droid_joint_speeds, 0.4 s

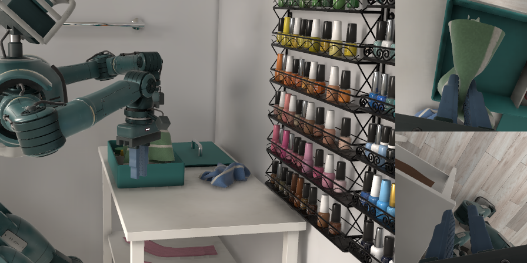R joints 91 84 -76 129 -80 102 -90, 318 -340 872, 0 0 -100, -71 -71 0, 18. L joints 96 40 -84 110 98 -98 -109, 413 137 877, 0 -1 -100, 0 100 -1, 9. Torso joints 235. Base. Camera 129 -1768 1273, 22 95 -20, 98 -22 2

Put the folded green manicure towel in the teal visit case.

[0.00, 0.00, 0.00, 0.00, 0.00, 0.00, 0.00, 0.84, -0.44, 0.46, -0.05, 0.16, -0.27, 0.47, -0.34, 0.96, 0.000, 0.000, 0.000, 0.000]
